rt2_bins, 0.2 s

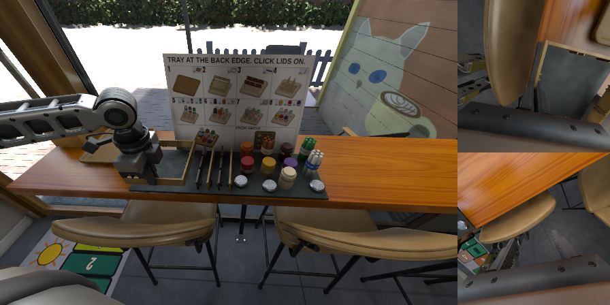R 422 -416 184, 0 0 -100, 0 -100 0, 70. L 325 300 51, 0 0 -100, 97 25 0, 4. Base. Head 17 43. Camera 120 24 407, 70 22 -68, 29 -96 0

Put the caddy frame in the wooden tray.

0 128 128 128 128 128 128 92 120 159 133 128 128 128 255 128 128 128 128 128
